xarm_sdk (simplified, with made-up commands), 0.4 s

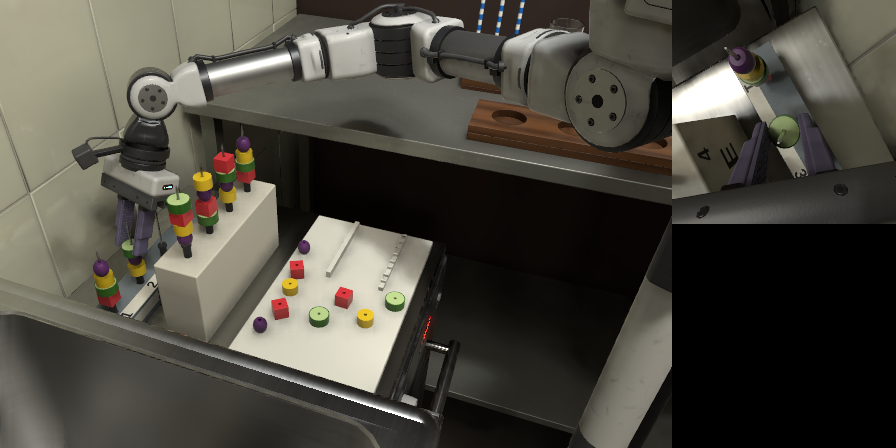R 760 330 112, -6 37 -93, 98 17 0, 29. Base. Camera 54 607 664, 57 -57 -59, -70 -71 1
arm.set_servo_cartesian([760.0, 330.0, 112.1, 179.9, -22.0, 100.1])
arm.set_gripper_position(222)
base.move(0.0, 0.0, 0.0)

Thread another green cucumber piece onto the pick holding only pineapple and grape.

arm.set_servo_cartesian([759.8, 330.1, 110.5, 179.9, -21.9, 100.1])
arm.set_gripper_position(312)
